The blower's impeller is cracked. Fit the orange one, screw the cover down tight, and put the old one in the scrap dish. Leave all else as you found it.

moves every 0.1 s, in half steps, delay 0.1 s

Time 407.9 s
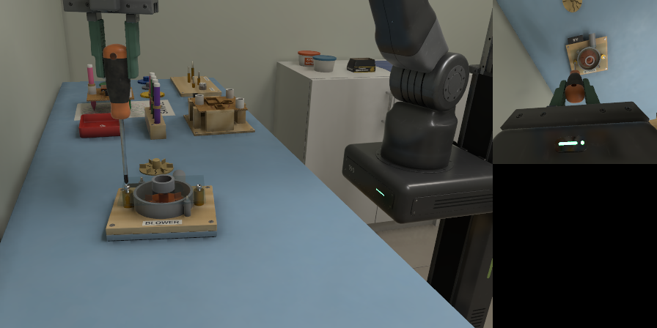C523 R459533405500600499598500521031e543463444

R502500501500394500500
R502506501500436500500
R502514501500486500500
R502510501499544502500
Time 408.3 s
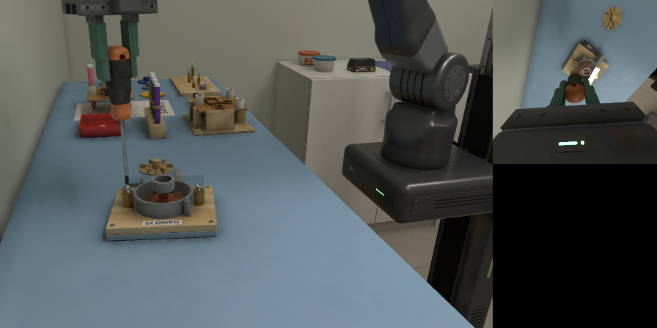C523 R459535405500600499569500572031e543463443

R503504503500590500500
R502504501500610500500
R502504501500614500500
R502504501500614500500
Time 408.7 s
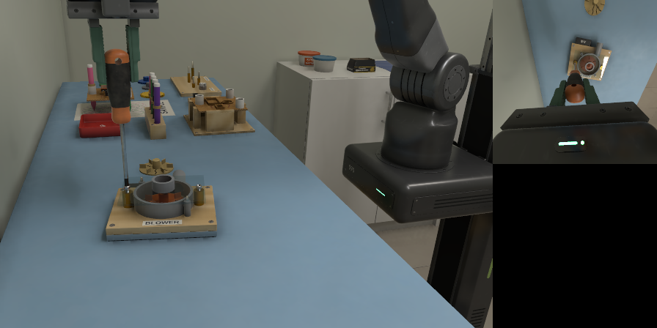C523 R459535405500600500599500516031e543463443

R503504503499614502500
R504504501499614502500
R503504500500616500500
R500504500500616500500
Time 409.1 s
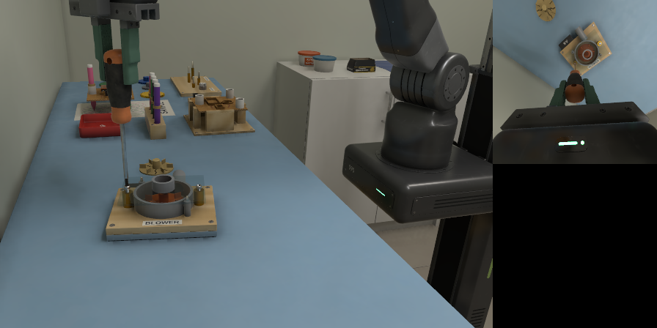C523 R460535405499600500577501436031e543463443

R502504501499614502500
R502504501499614502500
R500504500499616502500
R500504500500616500500
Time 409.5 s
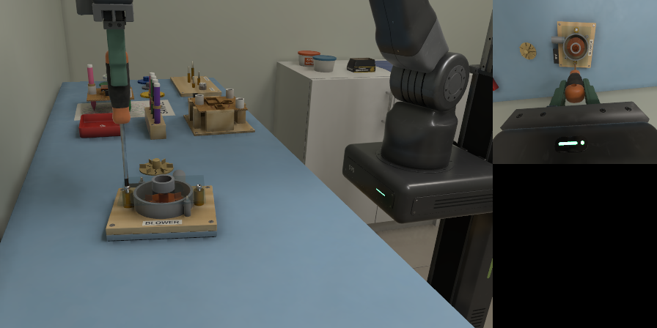C523 R460535404500600501491501400031e543463443

R500504500500614503500
R502504501500614503500
R500504500500614503500
R499504502499616502500
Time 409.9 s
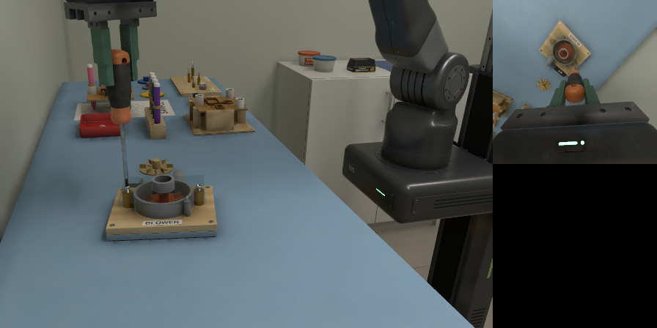C523 R460535404500600501426501433031e543463443

R499504502499616502500
R500504503499614502500
R499504502502614501500
R499504502502616501500
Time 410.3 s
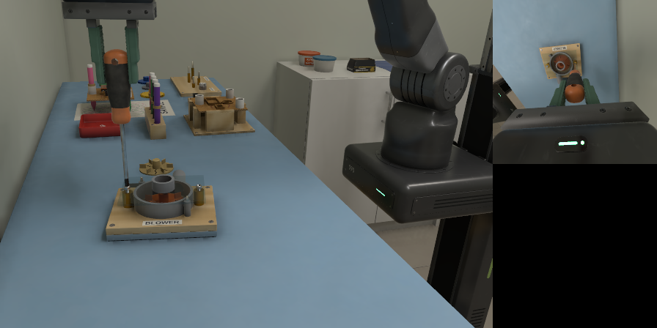C523 R459535404501600500403501522031e542464443

R500504503502608501500
R502504504499568502500
hold
hold
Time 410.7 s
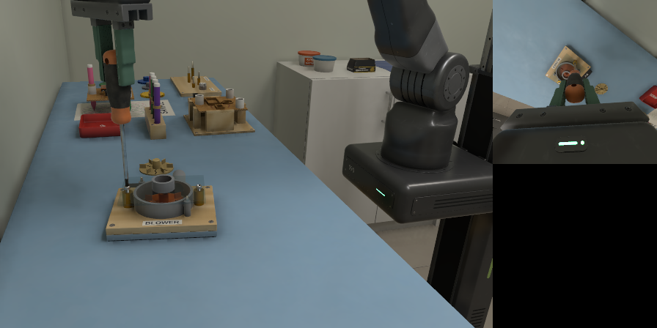C523 R459535404501600500426501567031e542464443

hold
R502496501502502501500
R502486501502494501500
R502486501500454500500
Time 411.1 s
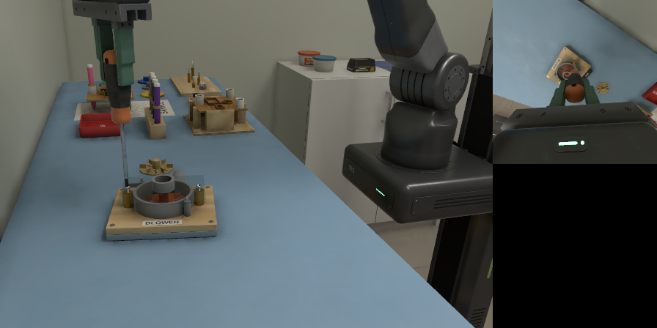C523 R459533404501600500422500562031e542464443

R503492503500410500500
R503498503500392500500
R503498503500388500500
R503498503500388500500
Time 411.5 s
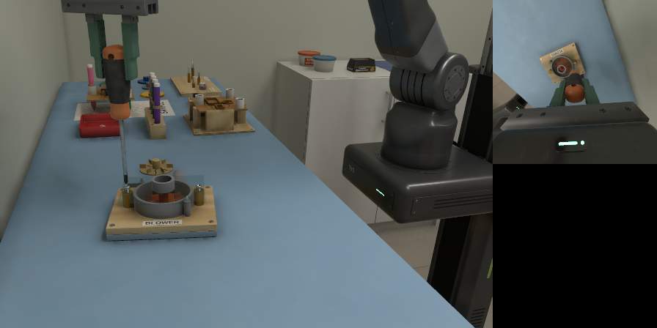C523 R459533404500600501400500496031e543463443

R503496503500388500500
R503496503500386500500
R503498503500386500500
R500498503500388500500
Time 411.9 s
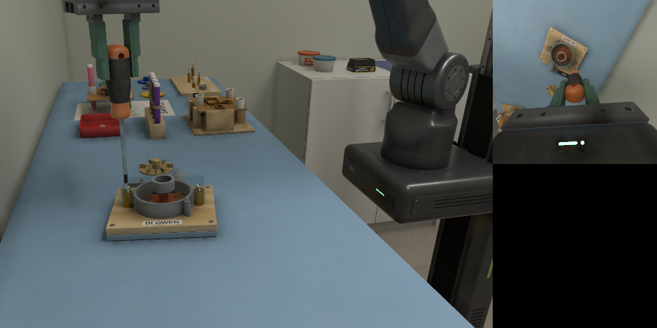C523 R460533404500600501438500422031e543463443

R500498503500388500500
R502498504500388500500
R503498503500388500500
R502498504500388500500
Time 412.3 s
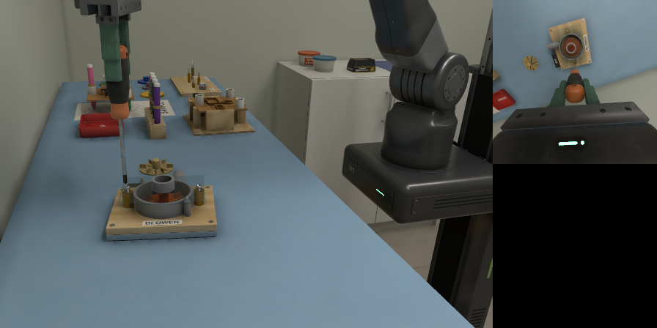C523 R460533404499600500518500402031e544462443

R502498504500386500500
R500498503500386500500
R502498501500388500500
R500498503500388500500
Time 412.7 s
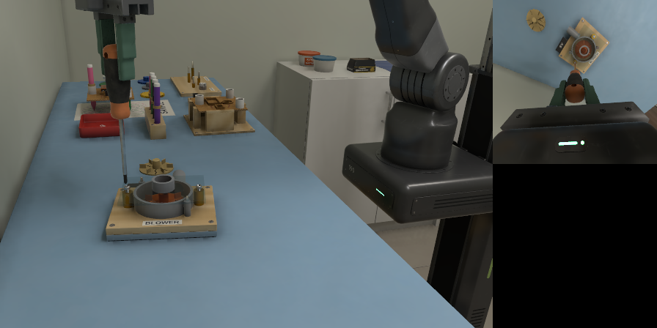C523 R460533405499600499586500449031e543462444

R500498503500388500500
R502498501500388500500
R502498501500386500500
R502498501499386502500
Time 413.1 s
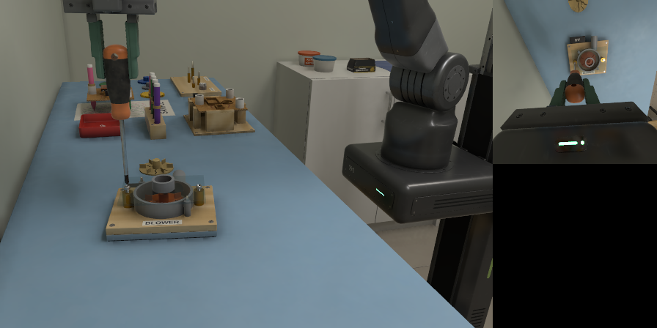C523 R459533405500600499591500542031e543463444

R499500502499396502500
R500506503500436500500
R502514501500484500500
R502510501500544500500
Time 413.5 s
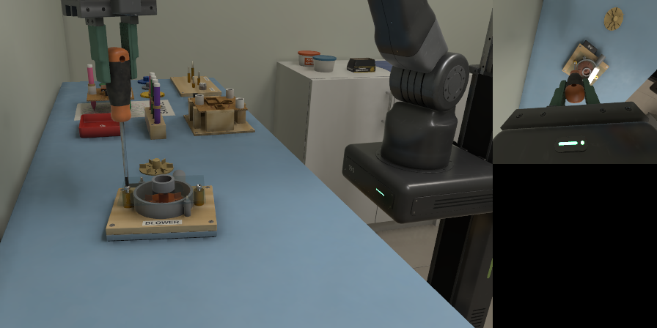C523 R459535405500600499572500569031e543463443

R503504503500590500500
R503504503500610500500
R504504501500614500500
R503504500500614500500
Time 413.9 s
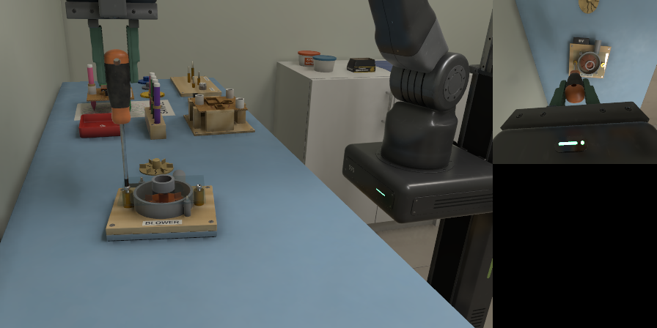C523 R460535405500600500600500495031e543463444

R503504500500616500500
R502504501499616502500
R502504501499614502500
R502504501499614502500
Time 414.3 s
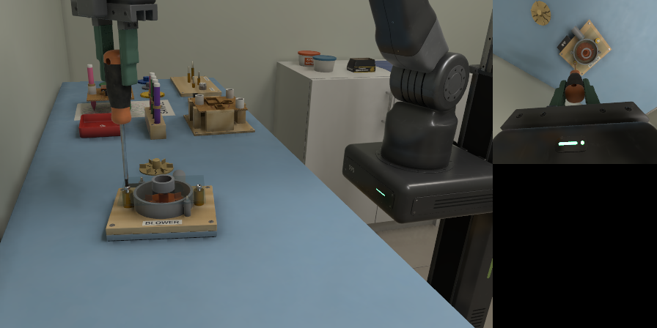C523 R460535405500600500570500429031e543463443

R501504498499616502500
R500504500499616502500
R500504500499614502500
R500504500499614502500
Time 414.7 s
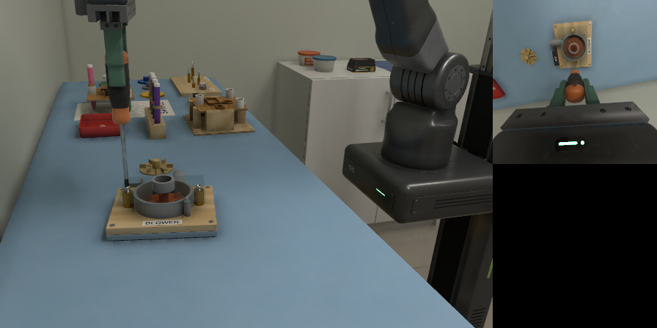C523 R460535404500600501492501400031e543463443

R500504500500616503500
R500504500500616503500
R500504503499614502500
R500504503499614502500
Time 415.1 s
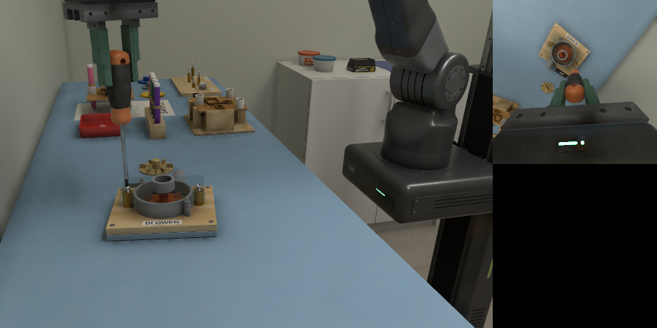C523 R460535404501600501414501450031e543464443

R499504502500616503500
R499504502502616501500
R499504502502614501500
R500504503502614501500
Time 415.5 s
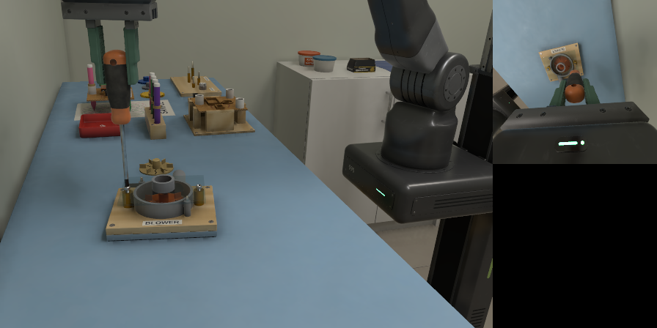C523 R459535404501600501403501522031e542464442

R500504503500608503500
R502504504499568502500
R500504503500526500500
hold
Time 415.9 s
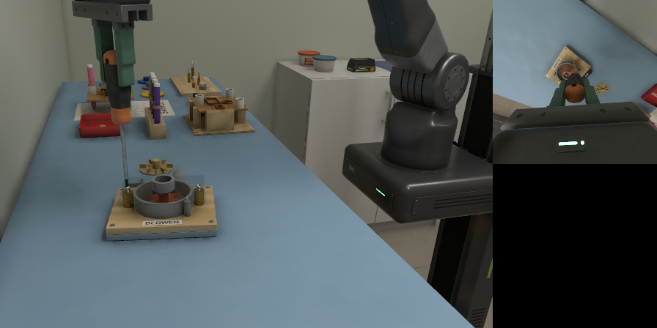C523 R459535404501600500426501567031e542464443

hold
R503494503
R503486503502492501500
R503486503500452500500
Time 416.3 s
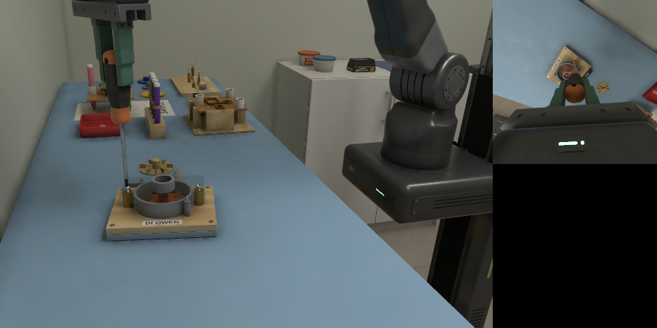C523 R459534404501600501421500562031e542464443

R502494501500410500500
R502498501500392500500
R503498503500388500500
R503498503500388500500
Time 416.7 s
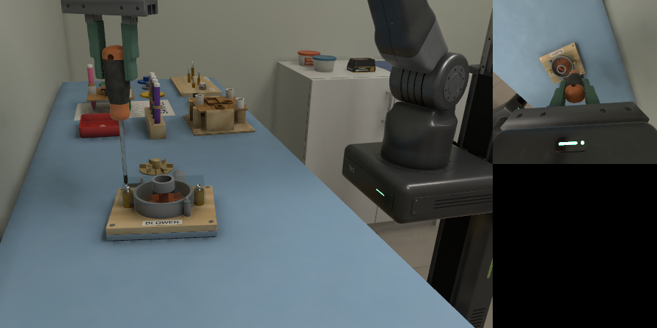C523 R459533404500600501401500485031e543463443

R503498503500388500500
R503496503500388500500
R503496503498388499500
R502498504500388500500
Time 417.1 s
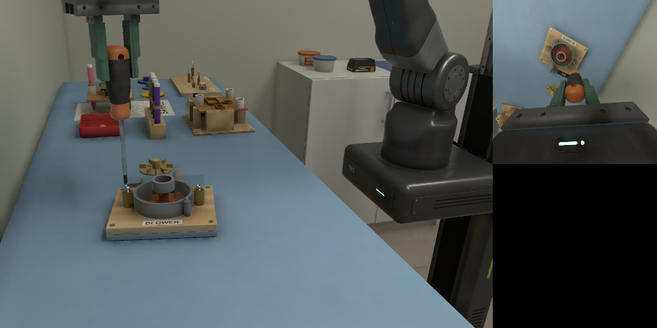C523 R460533404500600501446500416031e543463443

R502498504500388500500
R503498503500386500500
R500498503500386500500
R500498503500388500500
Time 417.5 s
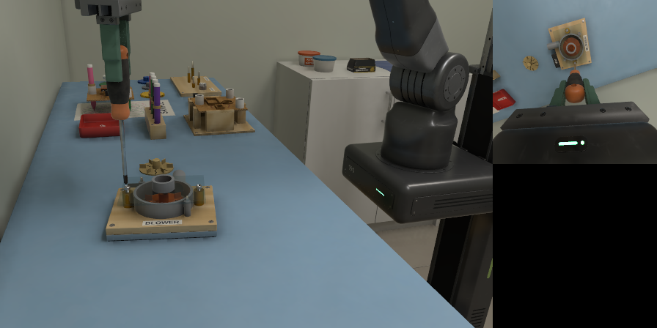C523 R460533404499600500518500402031e544463443

R502498504500388500500
R502498504500388500500
R500498503500388500500
R502498501500388500500
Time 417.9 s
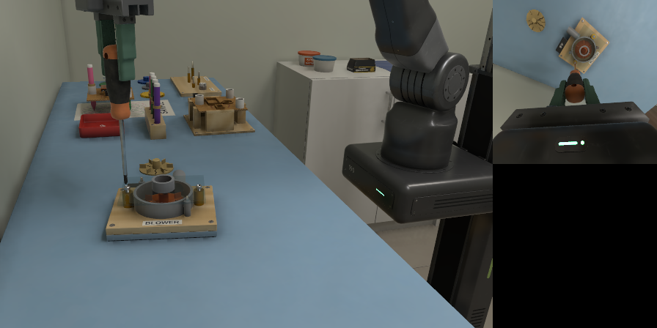C523 R460533405500600500586500449031e543463444

R502498501500386500500
R502498501500386500500
R500498503500388500500
R500498503499388502500
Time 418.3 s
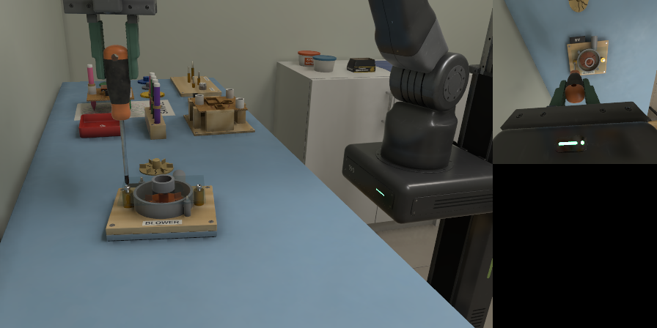C523 R459533405500600499591500541031e543463444

R500498500499394502500
R502506501500434500500
R502516501500486500500
R502512501500544500500
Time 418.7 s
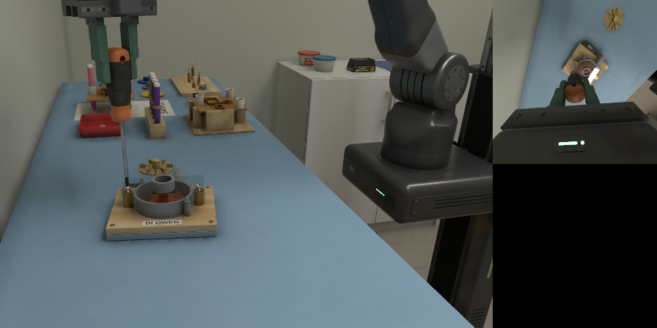C523 R459535405500600499573500569031e543463443

R503504503500590500500
R503504503500610500500
R503504503500614500500
R502504501500614500500
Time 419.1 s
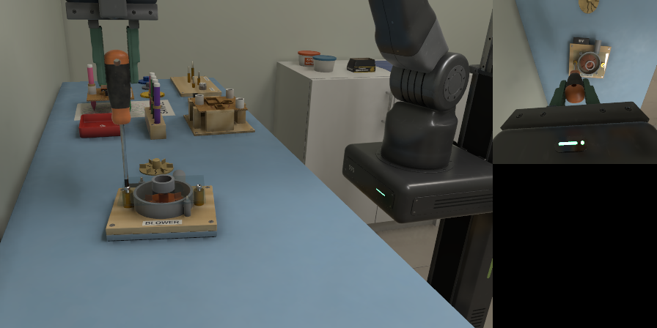C523 R460535405500600499600500506031e543463444

R503504500500616500500
R503504500500616500500
R503504500499614502500
R502504501499614502500
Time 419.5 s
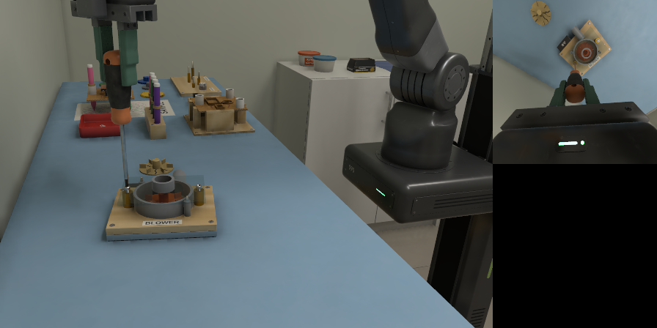C523 R460535405500600500570501429031e543463443

R502504501499616502500
R500504500499616502500
R500504500499614502500
R500504500499614502500
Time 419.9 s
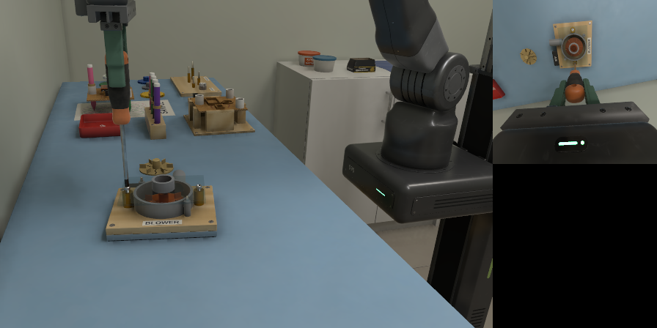C523 R460535404500600501492501400031e543463443

R500504500500616503500
R500504500500616503500
R499504502499614502500
R500504503499614502500
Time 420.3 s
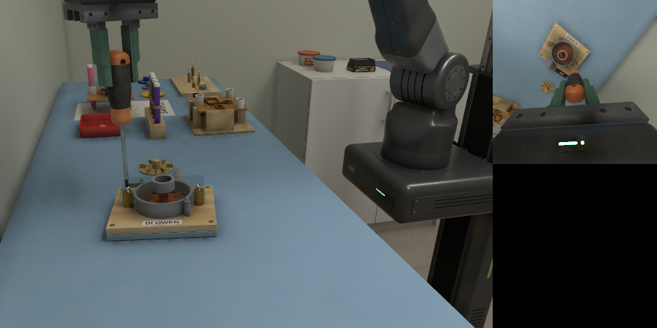C523 R460535404501600501419501441031e542464443

R500504503500616503500
R499504502502616501500
R499504502502614501500
R500504503502614501500
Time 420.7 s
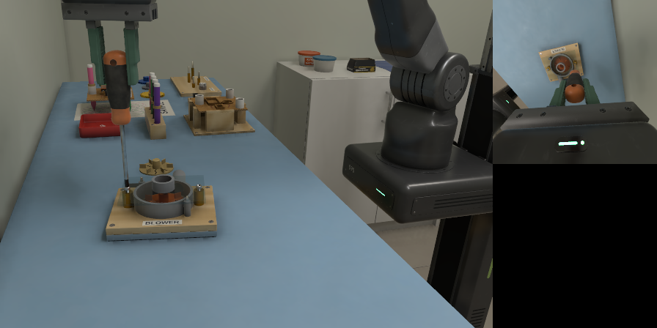C523 R459535404501600501403501522031e542464442

R502504504500608503500
R500504503500568500500
R500504503500524500500
hold
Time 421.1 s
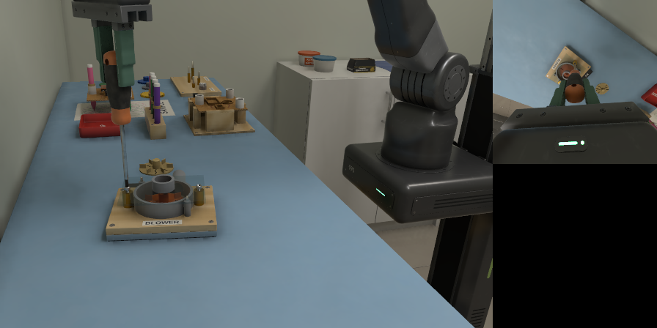C523 R459535404501600500426501567031e542464443

hold
R500494503
R500486503500494500500
R502486501502454501500
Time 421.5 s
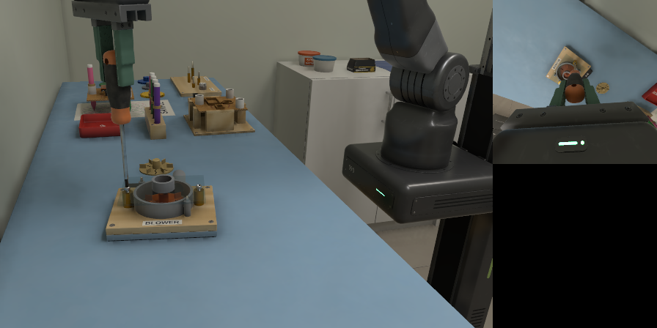C523 R459534404501600500421501562031e542464443

R504492501502412501500
R504498501500392500500
R503498503498388499500
R503498503500388500500
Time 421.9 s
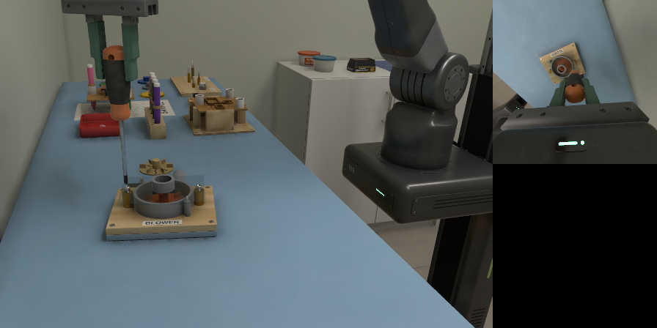C523 R459534404500600501400500496031e543463443

R503498503500388500500
R503498503500386500500
R502498504500386500500
R502498504500388500500
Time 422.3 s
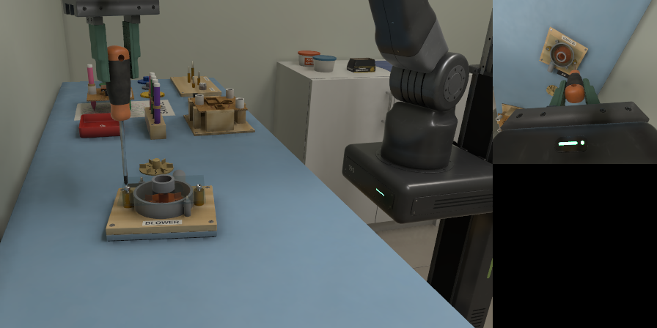C523 R460534404499600501446500416031e543463443

R502498501500388500500
R502498501500388500500
R502498504500388500500
R502498504500388500500
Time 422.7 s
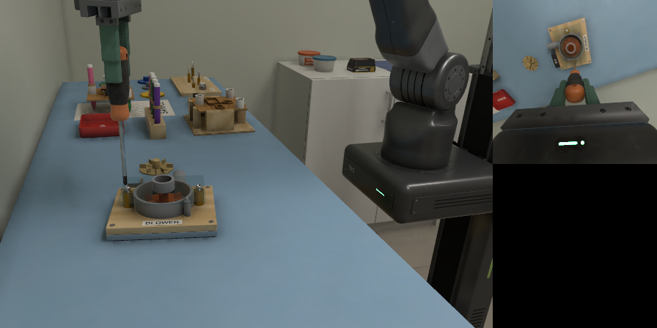C523 R460534404499600500528500404031e544463443

R502498504500388500500
R502498504500386500500
R500498503500386500500
R502498501500388500500
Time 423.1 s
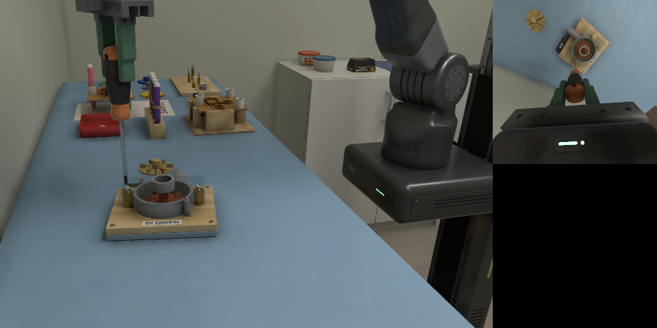C523 R460534405500600499591500459031e543462444

R502498501500388500500
R500498503500388500500
R500498503500388500500
R500498500500386500500
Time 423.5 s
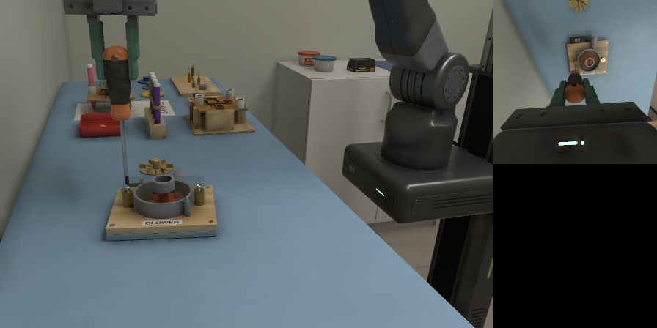C523 R459534405500600499595500531031e543463444

R500498500499394502500
R502506501499436502500
R502514504500486500500
R503510503500544500500
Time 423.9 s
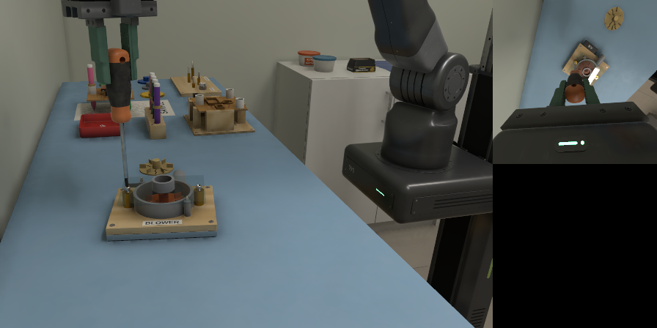C523 R459535405500600499569500572031e543463443

R503504503500590500500
R502504501500610500500
R502504501500614500500
R502504501500614500500
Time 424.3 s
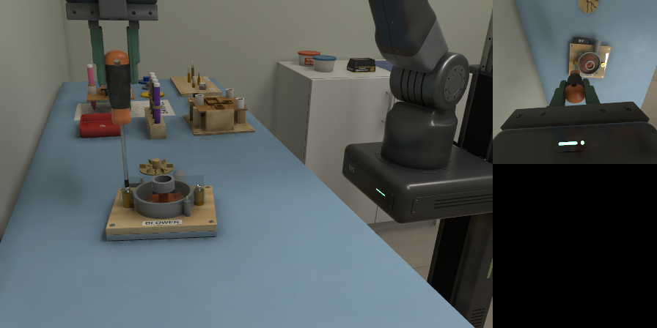C523 R459535405500600499600500506031e543463444

R503504500500614500500
R503504500500614500500
R503504500499616502500
R502504501499616502500
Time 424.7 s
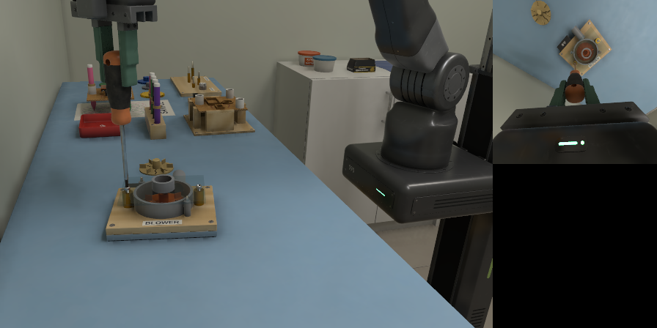C523 R460535405499600500570501428031e543463443

R502504501499614502500
R500504500500614500500
R500504500500616500500
R500504500499616502500
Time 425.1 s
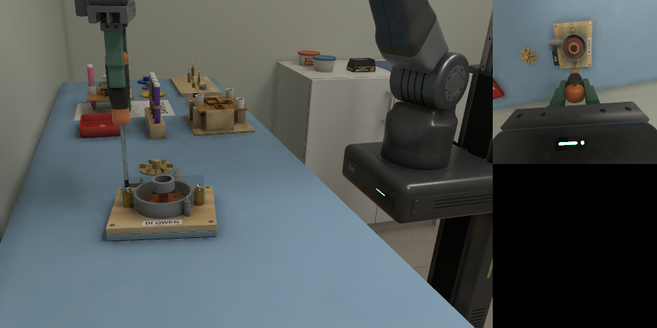C523 R460535404500600501492501400031e543463443

R502504501500614503500
R502504501500614503500
R499504502499616502500
R499504502499616502500
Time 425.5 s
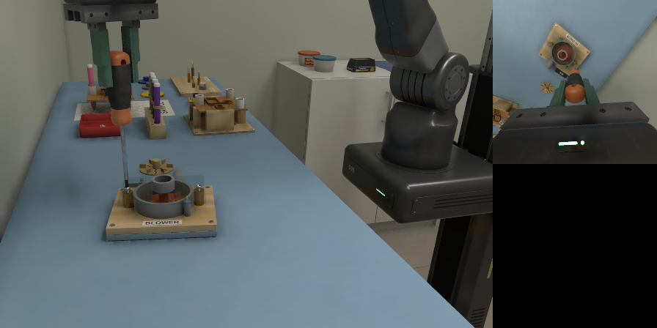C523 R460535404501600501413501450031e543464443

R499504502500614500500
R499504502502614501500
R500504503502616501500
R500504503500616503500
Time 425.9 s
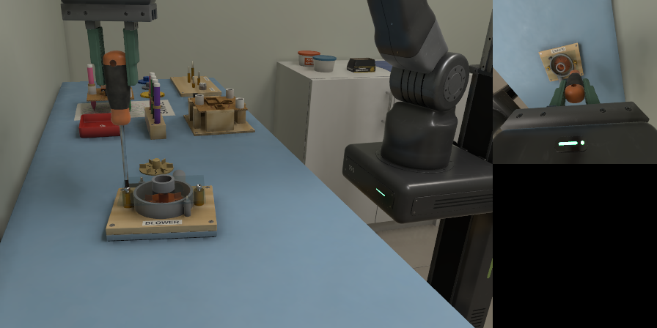C523 R459535404501600501403501523031e542464443

R500504503500606503500
R500504503500568500500
hold
hold
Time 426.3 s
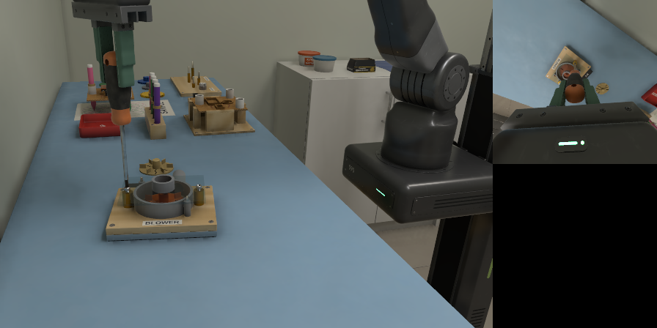C523 R459535404501600500426501567031e542464443

hold
R502496501
R502486501502494501500
R502486501502454501500
R503492503500410500500
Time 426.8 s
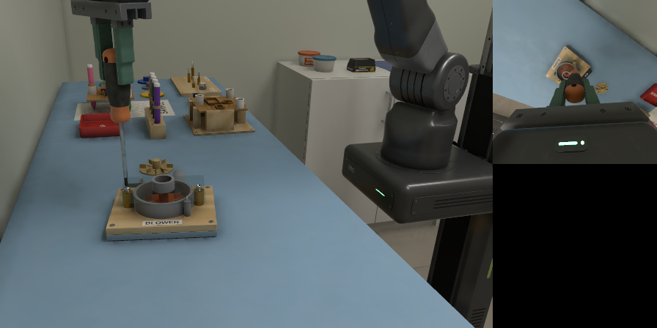C523 R459534404500600501417500555031e542464443

R503498503500392500500
R503498503500388500500
R503498503500388500500
R503496503498388499500
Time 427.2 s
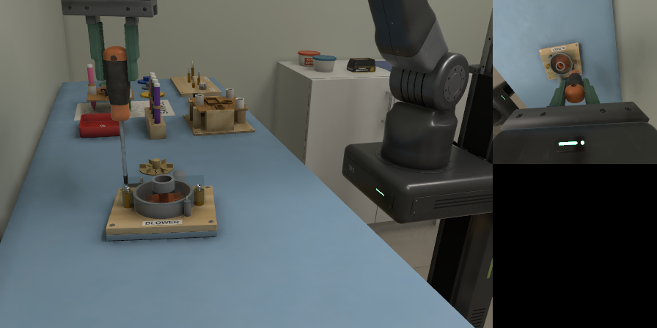C523 R460534404500600501406500465031e543463443

R503496503498388499500
R502498501500388500500
R502498501500386500500
R503498503500386500500
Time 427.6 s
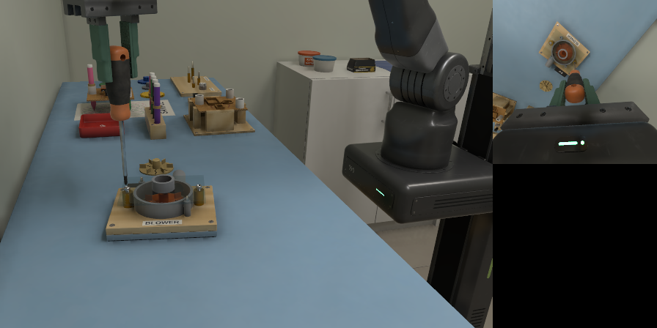C523 R460534404500600501456501410031e543463443

R502498504500388500500
R502498504500388500500
R502498504500388500500
R502498504500388500500
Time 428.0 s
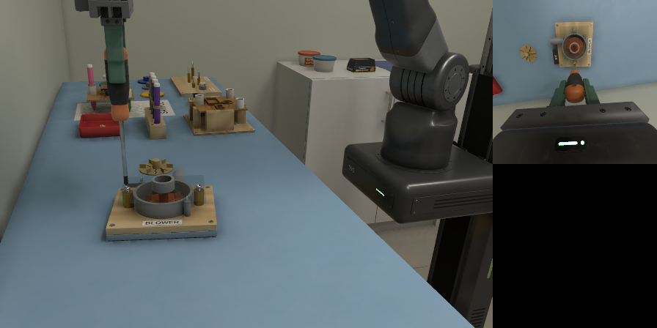C523 R460534404499600500538500408031e543463443

R500498503500388500500
R500498503500386500500
R500498503500386500500
R500498503500388500500
